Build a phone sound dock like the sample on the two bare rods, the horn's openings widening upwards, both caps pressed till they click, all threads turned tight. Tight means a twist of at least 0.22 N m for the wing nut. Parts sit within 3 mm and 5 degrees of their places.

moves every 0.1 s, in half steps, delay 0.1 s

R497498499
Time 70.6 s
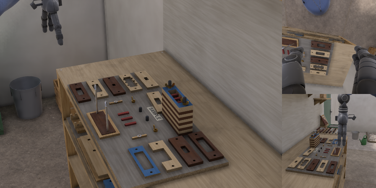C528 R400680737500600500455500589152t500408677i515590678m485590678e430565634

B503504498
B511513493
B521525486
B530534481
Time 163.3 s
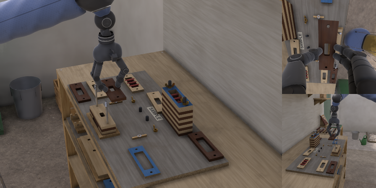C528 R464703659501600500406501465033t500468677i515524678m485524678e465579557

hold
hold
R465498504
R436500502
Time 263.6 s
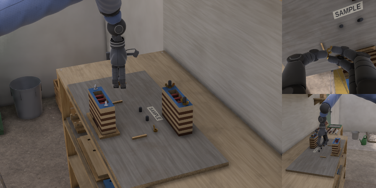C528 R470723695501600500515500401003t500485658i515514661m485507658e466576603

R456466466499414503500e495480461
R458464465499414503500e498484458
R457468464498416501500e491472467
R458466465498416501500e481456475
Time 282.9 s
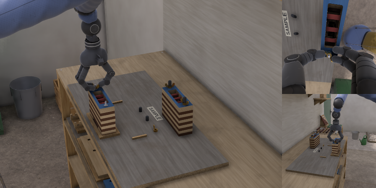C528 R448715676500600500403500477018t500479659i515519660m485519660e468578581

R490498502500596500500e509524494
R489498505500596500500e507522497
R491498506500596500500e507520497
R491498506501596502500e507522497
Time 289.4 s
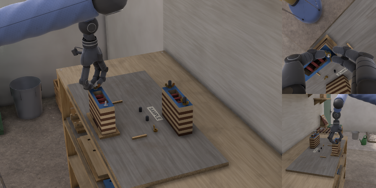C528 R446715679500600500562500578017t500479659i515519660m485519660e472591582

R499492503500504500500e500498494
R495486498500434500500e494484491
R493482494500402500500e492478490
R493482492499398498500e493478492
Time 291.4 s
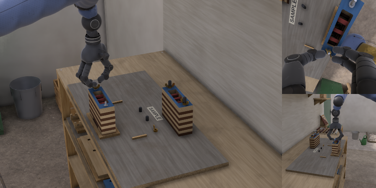C528 R450711676499600500437500423017t500480658i515519660m485519660e465573582

R500520504499458498500
R497526503500488500500e507516506
R498516501
hold
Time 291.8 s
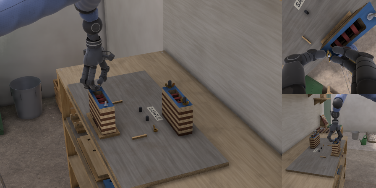C528 R450716677499600500452499412017t500480658i515519660m485519660e466574584

hold
hold
R494498500500540500500
R493500499500580500500e510520487
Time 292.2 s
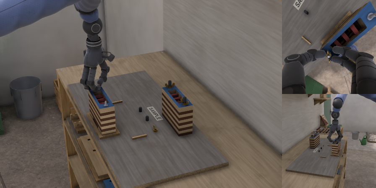C528 R450715677500600500444500417017t500480658i515519660m485519660e466575583

R492500497500596500500
R490498497500596500500
R488498498500598500500e508522488
R489498500500598500500e506518493
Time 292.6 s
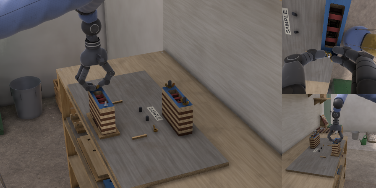C528 R448715676500600500404500474017t500479658i515519660m485519660e468579581

R490498502500598500500t500501500e507520495
R490498502500598500500e509524494
R491498504500598500500e507522497
R490498506500598500500t500501500m500500501e508524499
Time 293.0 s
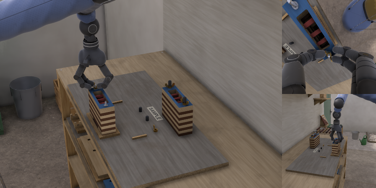C528 R447715676500600500410500543017t500479658i515519660m485519660e469583580

R490498508500598500500e508522499
R492498507501598502500e506522500
R495498509501596502500t500501500e506520500
R495498509500596500500m500500499e507522501
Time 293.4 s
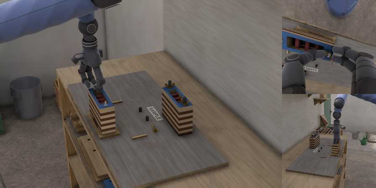C528 R446715677500600500459500591018t500479659i515519660m485519661e471586581

R495498509500598500500e507522501
R497498510500600500500t500502500e506522500
R499498509500600500500e506522500
R501500508500602500500e506522500
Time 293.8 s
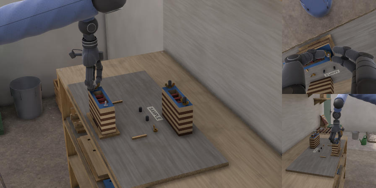C528 R446715679500600500530500596017t500479659i515519660m485519660e472590581

R501498508500602500500t500502499e507522497
R500496506500578500500e505516496
R499492503500504500500
R493486499500434500500e495484493
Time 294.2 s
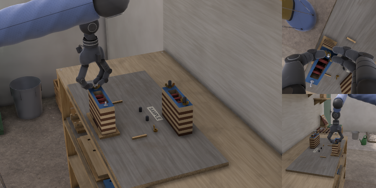C528 R446715680500600500568500573017t500480659i515519660m485519660e472592581

R491482495499402498500e493476492
R493482494499398498500t500500499e493476492
R495486493500398500500t500499500e492480490
R498486494500400500500e492478490
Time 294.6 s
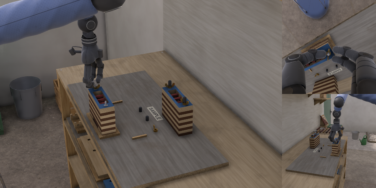C528 R446712678500600500503500600016t500481658i515519660m485519660e471587580

R499488492500402500500e492482490
R500492494499404498500e494484491
R500496496499402498500e495486493
R500498496500402500500
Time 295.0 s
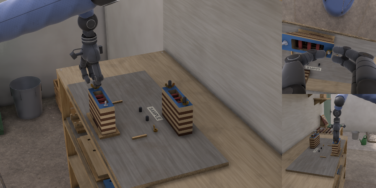C528 R446711677500600501437500578016t500480658i515519660m485519660e469582579

R502498495498402501500e496490495
R505498496499404498500
R504496500499404498500e494484500
R504496500500402500500
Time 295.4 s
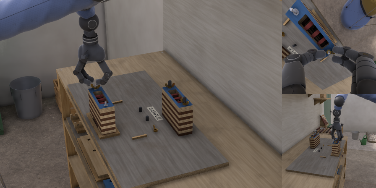C528 R447711676500600500402500518016t500480658i515519660m485519660e468579579

R504496500500402500500e493484499
R505498502499402498500
R503498503499404498500e494484507
R502500506500404500500
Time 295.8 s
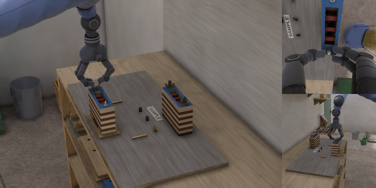C528 R449711676500600500413500450016t500480658i515519660m485519660e466575580

R502500506500402500500e494486507
R502508506499420498500
R500520504499458498500
R496524502500488500500
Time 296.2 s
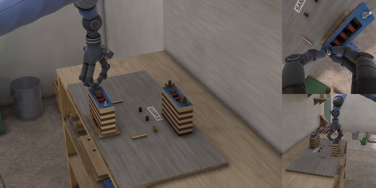C528 R450713677500600500451500413016t500480658i515519660m485519660e466574583

R498514501
hold
hold
hold
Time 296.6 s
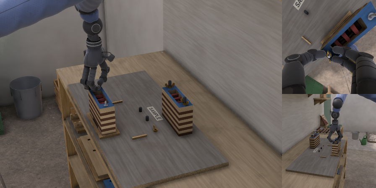C528 R450715677500600500452500412016t500480658i515519660m485519660e466575583

R495498498500540500500e504510490
R492500497500578500500
R492500497500596500500e509524485
R490500497500598500500
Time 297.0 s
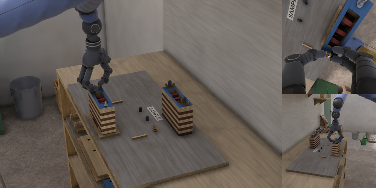C528 R449716676500600500419500442017t500480658i515519660m485519660e468578582

R490498497500598500500e508522488
R489498500500598500500m500499500e509520490
R490498502500598500500e509520494
R490498502500596500500e508520493
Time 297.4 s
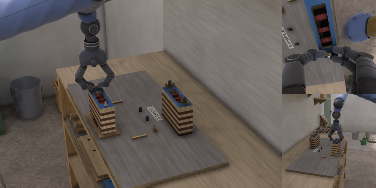C528 R448716676500600500400500509017t500479659i515519660m485520660e469582580

R491498504500596500500e507522495
R490498506500598500500e507522497
R491498506500598500500e508522499
R492498507500598500500e508520499
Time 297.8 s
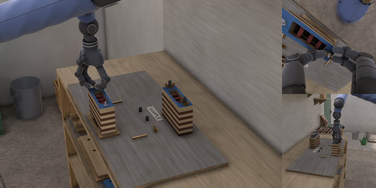C528 R446716676500600500430500572017t500479659i515519660m485519660e470585580

R493498509500598500500e507522501
R495498509500598500500m500499500e506522500
R497498510500598500500e507520497
R497498510500598500500t500501500e507520497
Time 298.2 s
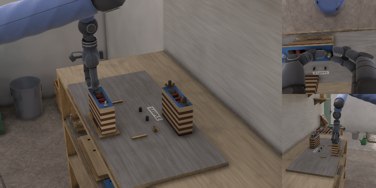C528 R446716678500600500494500600017t500479659i515519660m485519660e471589581

R499498509500600500500e507522497
R499498509500602500500t500502499e507522497
R501498508500602500500e506524500
R500498506500576500500e505516496
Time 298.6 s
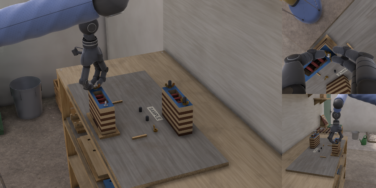C528 R446716679500600500562500578017t500479659i515519660m485519660e473593581

R497492503500504500500
R496486500500434500500e495482493
R494482496500402500500e493478492
R493482492499398498500e493476488
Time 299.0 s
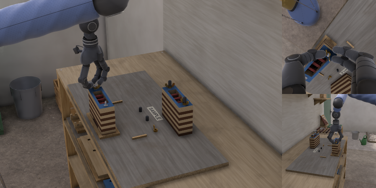C528 R446714679500600500539500592016t500480658i515519660m485519660e472590581

R494484491499400498500t500499500e493478488
R495488493500400500500e494480490
R498488494500402500500e493480488
R500492494500402500500e493484492
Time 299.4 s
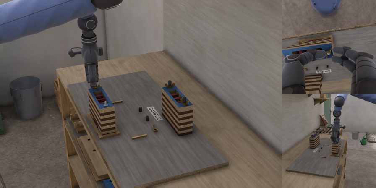C528 R446711677500600500468500595016t500480658i515519660m485519660e470585580

R502496495499402498500e495488493
R503496497499402498500
R503498497500404500500e494488496
R503498497498404501500
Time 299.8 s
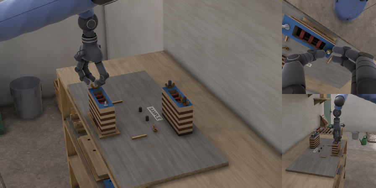C528 R447711676500600500414500551016t500479658i515519660m485519660e469581579

R504496498499402498500
R504496498499402498500m500501500e495486498
R504498500500404500500
R505498502500404500500e494484500
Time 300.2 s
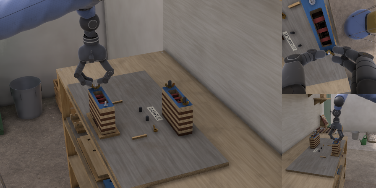C528 R448711676500600500401500483017t500479658i515519660m485519660e467578579

R504498505500402500500
R504498505499402498500
R502500506499402498500e495486509
R500508506500420500500
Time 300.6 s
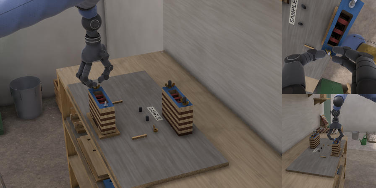C528 R450711676500600500436500423017t500479658i515519660m485519660e466574581

R499520503500458500500
R498524501
R498514501
hold
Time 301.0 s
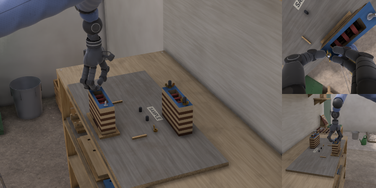C528 R450716677499600500452499412017t500479658i515519660m485519660e467576583

R496498502
hold
R496498500500518500500
R495498498500554500500e504510490
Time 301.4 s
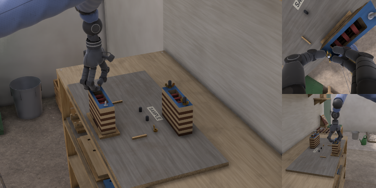C528 R450716677500600500448500415017t500479658i515519660m485519660e467577583

R492500497500584500500
R490498497500596500500
R490498497500598500500e508522488
R491500499500598500500t500501500m500499500e506518493
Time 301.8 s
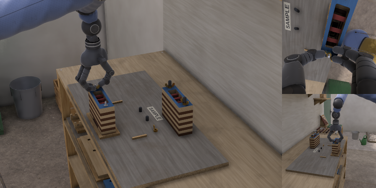C528 R449716676500600500407500464018t500479658i515519660m485520660e468580580

R490498502500598500500e507520495
R490498502500598500500e508522493
R490498502500598500500e508520493
R489498505500596500500t500501500e507522497
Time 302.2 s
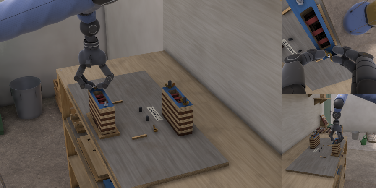C528 R447716676500600500406500533017t500479659i515519660m485519660e470584580

R491498506500596500500e507520497
R492498507500598500500m500499499e508522499
R493498509500598500500e508522499
R495500509500598500500e507522501
